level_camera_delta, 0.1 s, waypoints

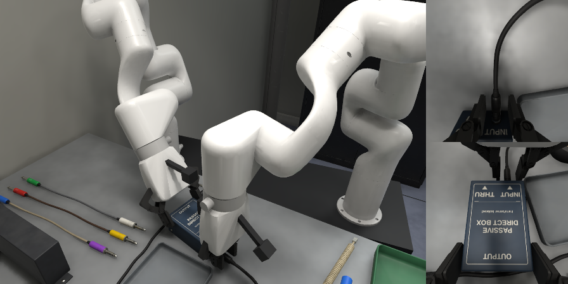R -71 512 505, 44 81 -38, -67 0 -75, 89. L 20 517 394, 1 100 0, -67 1 -74, 34. Camera 557, 0 54 84, 100 0 0

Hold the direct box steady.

R500500500500499501500 L500500501500499501500
